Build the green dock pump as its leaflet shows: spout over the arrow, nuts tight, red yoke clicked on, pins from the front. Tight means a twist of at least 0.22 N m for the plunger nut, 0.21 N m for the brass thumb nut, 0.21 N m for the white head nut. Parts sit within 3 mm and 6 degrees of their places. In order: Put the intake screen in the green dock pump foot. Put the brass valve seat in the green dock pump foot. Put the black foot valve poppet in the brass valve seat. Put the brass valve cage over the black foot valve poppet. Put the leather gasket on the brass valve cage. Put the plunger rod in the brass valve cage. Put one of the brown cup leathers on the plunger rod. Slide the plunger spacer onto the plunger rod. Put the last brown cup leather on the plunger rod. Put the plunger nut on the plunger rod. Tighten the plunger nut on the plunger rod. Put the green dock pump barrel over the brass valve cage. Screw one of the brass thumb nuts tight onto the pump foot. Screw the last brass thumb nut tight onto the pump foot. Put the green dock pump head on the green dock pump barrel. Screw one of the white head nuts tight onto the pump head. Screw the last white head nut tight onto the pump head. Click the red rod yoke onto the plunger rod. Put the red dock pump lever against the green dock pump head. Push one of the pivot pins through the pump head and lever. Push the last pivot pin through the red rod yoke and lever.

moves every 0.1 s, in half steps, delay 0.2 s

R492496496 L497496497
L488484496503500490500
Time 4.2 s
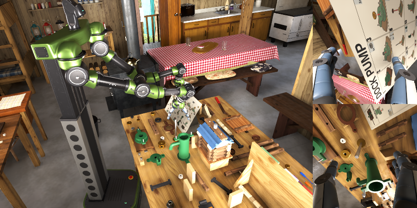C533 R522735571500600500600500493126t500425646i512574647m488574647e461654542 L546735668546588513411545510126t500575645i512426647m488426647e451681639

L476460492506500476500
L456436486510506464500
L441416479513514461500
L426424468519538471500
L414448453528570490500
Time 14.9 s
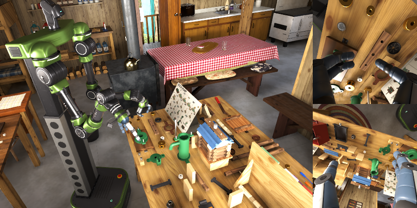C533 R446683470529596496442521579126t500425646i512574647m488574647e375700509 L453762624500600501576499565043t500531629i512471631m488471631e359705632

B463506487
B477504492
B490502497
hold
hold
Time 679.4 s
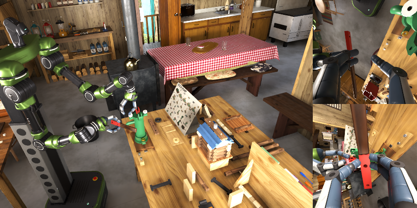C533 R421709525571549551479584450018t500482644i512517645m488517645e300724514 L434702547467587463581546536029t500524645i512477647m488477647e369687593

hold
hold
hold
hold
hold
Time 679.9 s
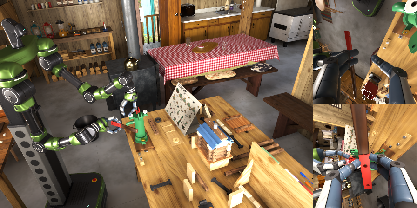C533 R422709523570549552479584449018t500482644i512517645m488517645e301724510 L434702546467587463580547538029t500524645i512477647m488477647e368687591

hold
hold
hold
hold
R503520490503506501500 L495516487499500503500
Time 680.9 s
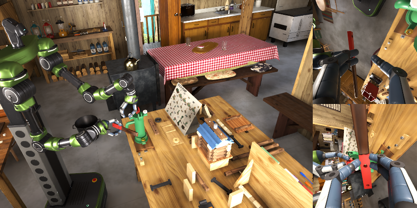C533 R423714521572549550476584452018t500482644i512517645m488517645e299724510 L434706542465586463579548537030t500524645i512477647m488477647e368686589

R515576460505528507500 L488558445497502503500
R512560468505524507500 L490548457
R507540478504516505500 L491532471
hold
hold
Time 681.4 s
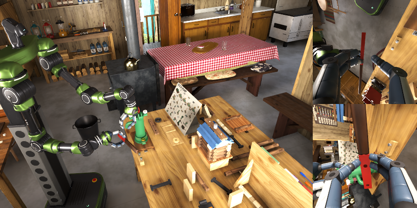C533 R428731512578550538465585460018t500482644i512517645m488517645e296724511 L432719529462585463578551536030t500524645i512477647m488477647e366686584

hold
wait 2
R497496503
hold
hold
L486516492503498490500
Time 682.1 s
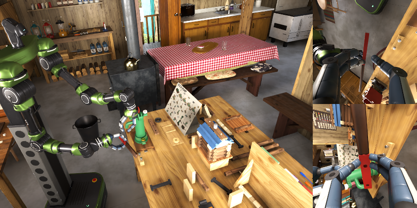C533 R428734510579551535462585463018t500482644i512517645m488517645e296724512 L432721527462584462578551535030t500524645i512477647m488477647e366686583

L475536484506498481500
L468548476508498476500
L468548478509498478500
L476540481
L482536487503500490500
L488530490
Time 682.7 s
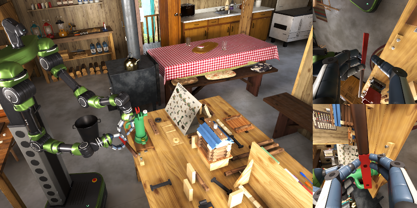C533 R428733510579551535462585463018t500482644i512517645m488517645e296724512 L428727524471589465583542538030t500524645i512477647m488477647e359692582

L488526492
L492518495
hold
hold
hold
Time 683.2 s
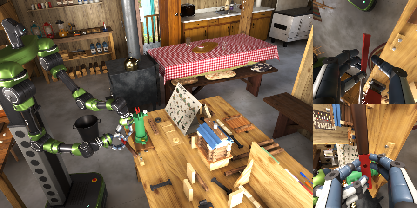C533 R429734510579551535462585463018t500482644i512517645m488517645e296724511 L426734522475591466584538539030t500524645i512477647m488477647e356695582

hold
Lt500495500i500505500m500505500
hold
Lt500495500i500505500m500505500
Lt500495500i500505500m500505500
Lt500495500i500505500m500505500
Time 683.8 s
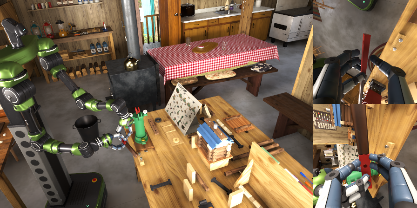C533 R428733510579551535462585463018t500482644i512517645m488517645e296724512 L426734521475591466584538539022t500520645i512481647m488481647e355695582

Lt500495500i500505500m500505500
Lt500495500i500505500m500505500
Rt500523490i500480492 Lt500495500i500505500m500505500
Lt500495498i500504498m500504498
Lt500485492i500512494m500512494
Lt500475485i500519490m500520490
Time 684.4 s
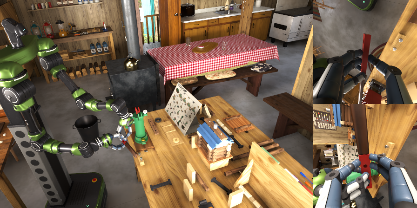C533 R428733510579551535462585463018t500482644i512517645m488517645e296724512 L426734521475591466584538538010t500514646i512487647m488487647e355695582

Lt500473484i500522489m500522489
hold
hold
Rt500512496i500489496m500488495 Lt500475486
Rt500501500i500499500m500499500
Rt500499500i500501500m500501500
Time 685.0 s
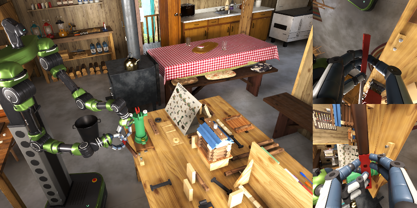C533 R428733510579550536463585463018t500482644i512517645m488517645e296724512 L426734521474591466584538538006t500511644i512488646m488488646e356695582

Rt500497500i500502500m500502500
Rt500496500i500503500m500503500
Rt500492500i500507500m500507500
Ri500507500m500507500
Rt500494500
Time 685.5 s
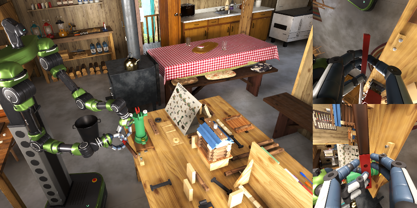C533 R428733510579550536462585463026t500478645i512521646m488521646e296724512 L426734521475591466584538539006t500511644i512488646m488488646e355695582

Rt500497501
Rm500501501
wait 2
R476486492t500502499i500499500m500499499 L497480533503502501500
R455472483t500506499i500496500m500496499 L498462563507504502500
R436460477499500503500t500502499i500499500m500498499 L498444599509506501500
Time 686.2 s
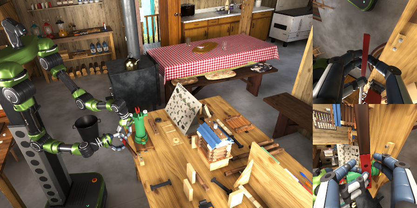C533 R428733510579550536462585463039t500471646i512527646m488528647e296724512 L426734521475591466584538539006t500511644i512488646m488488646e355695581

R436464483496496508500t500505499i500497499m500496499 L498434620509508501500
R471498509491488527500t500498501i500501501m500501501 L500430632506508500500
R516540537484478549500i500501501m500501501 L502432638504506499500
R559580561476474573500 L506438641502504495500
R587604574471474588500 L507444645
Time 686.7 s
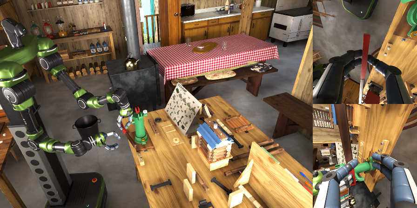C533 R419729508574557537458581459033t500475645i512525646m488525646e291724514 L426724541473592472586536537006t500511644i512488646m488488646e356698588

R603610581463480595500 L508448647500500494500
R609604585457486597500 L505454650499500492500
R602590586452498588500 L503458651498498490500
R592576581446506573500 L500464654498496490500
R576562568445512553500 L500468654498492490500
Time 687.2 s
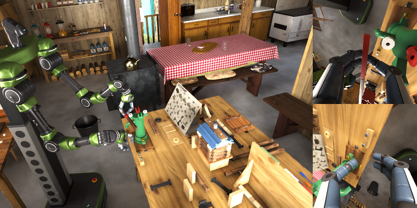C533 R436751522523593528431536438036t500473646i512526647m488526647e321722506 L428714568477593473587532537006t500511644i512488646m488488646e356702599

R561550554449514534500 L497472653498490490500
R538532533462510518500 L495476651499488492500
R519516516 L492480650499488492500
L488486652499486492500
L484490651498484494500
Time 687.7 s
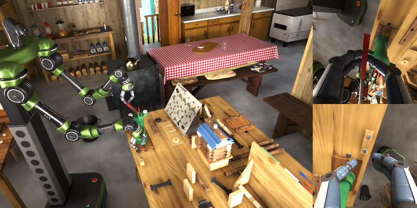C533 R449762533493600497422492439036t500473646i512526647m488526647e351709515 L428709597485594470587527541006t500511644i512488646m488488646e355706613

R497500499 L479492651498480494500
L475496650499478496500
L470500650499478496500
L467502647499476498500
L463504642497476499500t500476487i500522489m500523489
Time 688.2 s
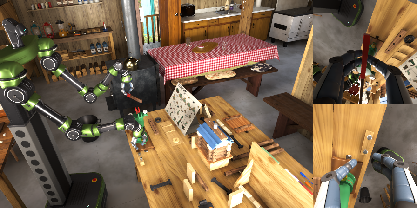C533 R449763533493600494421491439036t500473646i512526647m488526647e353708516 L425708629493594467582524552006t500511644i512488646m488488646e351708629

L460504632498476501500
L461504613498478501500
L466504592498482501500
L477502558
L486500531
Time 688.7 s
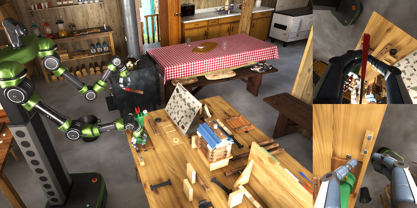C533 R449763533493600494421491439036t500473646i512526647m488526647e353708516 L419709653498594465574525563006t500511644i512488646m488488646e347709637

hold
hold
hold
hold
hold
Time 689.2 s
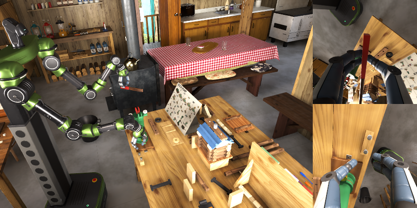C533 R449763533493600494421491439036t500473646i512526647m488526647e353708516 L417710658499594465571526565006t500511644i512488646m488488646e345710641

hold
R497498497 L499496496
hold
L498496494
R499498496
hold
L497496499
hold
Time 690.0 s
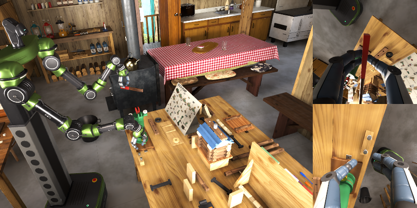C533 R449763533493600494421491439036t500473646i512526647m488526647e353708516 L417709658499594465571526565006t500511644i512488646m488488646e345710640

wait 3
Lt500477488m500523488
hold
hold
R495524498
R493548498
R490568497502500499500
R492572496
R492566496
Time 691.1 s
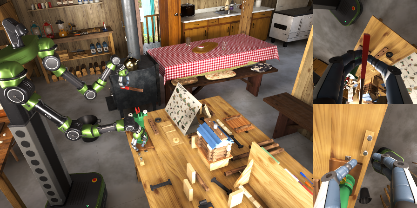C533 R449767532493600494421491439036t500473646i512526647m488526647e353708516 L417709658499594465571526565006t500511644i512488646m488488646e345710640

R494558496
R494546496
R494538496
R495524498
hold
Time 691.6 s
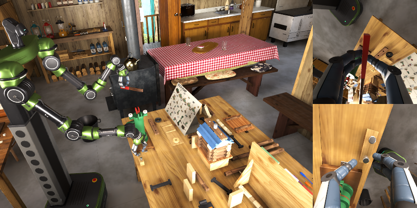C533 R448779532493600495421491439036t500473646i512526647m488526647e353708515 L417709658499594465571526565006t500511644i512488646m488488646e345710640

hold
hold
hold
Rt500506500i500494500m500495500
Lm500524487
Ri500494500m500495500
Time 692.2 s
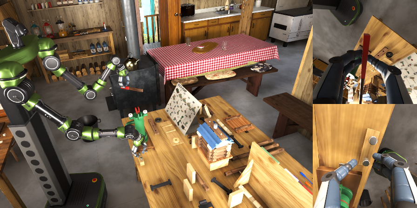C533 R448782532493600495421491439034t500474646i512525647m488525647e353708515 L417709658499594465571526565006t500511644i512488646m488488646e345710640

Rt500506500i500494500m500495500
Rt500506500i500494500m500495500
Rt500506500i500494500m500495500
Rt500506500i500494500m500495500
Rt500506500i500494500m500495500
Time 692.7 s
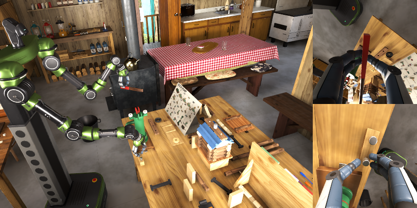C533 R448782532493600495421491439018t500483646i512517647m488518647e353708515 L417709658499594465571526565006t500511644i512488646m488488646e345710640

Rt500506500i500494500m500495500
Rt500500499i500494500m500495500
Rt500502499i500498499m500499499
Rt500507497i500495497m500496498
Rt500513495i500493496m500494497
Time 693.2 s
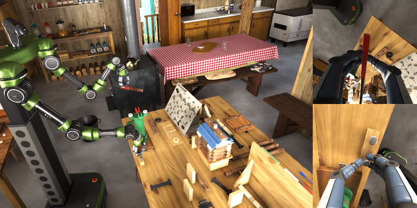C533 R448782532493600495421491439008t500487646i512510648m488513647e353708515 L417709658499594465571526565006t500511644i512488646m488488646e345710640

Rt500515494i500490496m500491497
Ri500491496m500490496
Rt500512494
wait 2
R497478499 L512494468500506496500
R497456499 L527492435502512493500
